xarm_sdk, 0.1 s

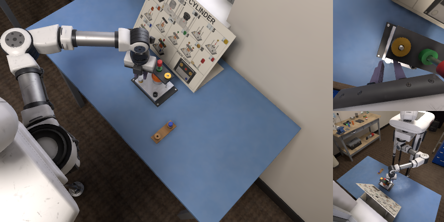R 666 129 74, 1 0 -100, 54 -84 1, 26. Base. Camera 304 -289 1021, 32 23 -92, 72 -69 8
arm.set_servo_cartesian([666.4, 128.5, 74.0, 179.6, -0.3, 32.7])
arm.set_gripper_position(202)
base.move(0.0, 0.0, 0.0)

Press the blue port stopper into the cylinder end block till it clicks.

arm.set_servo_cartesian([664.2, 117.9, 115.0, 179.6, -0.3, 35.2])
arm.set_gripper_position(233)
